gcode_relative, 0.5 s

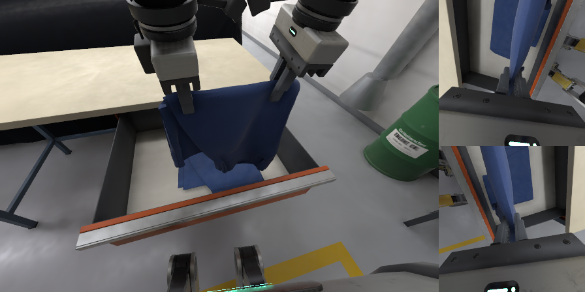R 396 -147 349, 19 13 -97, 97 13 21, 12. L 372 27 349, 21 -1 -98, -97 -13 -21, 11. Base. Head -6 49. Camera 118 -8 512, 66 -7 -75, -10 -99 0

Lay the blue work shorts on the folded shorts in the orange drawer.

T1 G91 G1 X0.3 Y0.6 Z-13.5 A0.0 B0.0 C0.0 S6.8
T2 G91 G1 X0.0 Y-0.8 Z-14.4 A0.0 B0.0 C0.0 S6.8
